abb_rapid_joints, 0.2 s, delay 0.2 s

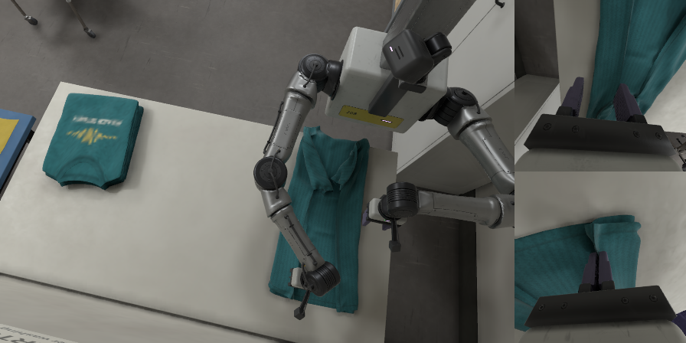R joints 85 13 -87 58 69 -96 -138, 678 -125 42, 10 -27 -96, 3 -96 28, 3. L joints 109 27 -95 112 -81 87 86, 457 55 183, 13 0 -99, 3 -100 0, 50. Torso joints 173. Base. Camera 733 -280 1138, -33 -5 -94, -25 97 3
T_ROB_R: MoveAbsJ [84.6,12.8,-87.1,58.2,69.4,-96.0,-137.8], vmax, fine, tool0;
T_ROB_R: g_MoveTo 2.6;
T_ROB_L: MoveAbsJ [108.7,26.9,-94.7,112.0,-80.6,86.8,86.3], vmax, fine, tool0;
T_ROB_L: g_MoveTo 50.4;
Set_torso [173.3];
Set_base [0.0,0.0,0.0];

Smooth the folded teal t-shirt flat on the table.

T_ROB_R: MoveAbsJ [85.0,9.8,-88.4,55.8,68.2,-97.4,-137.4], vmax, fine, tool0;
T_ROB_R: g_MoveTo 0.0;
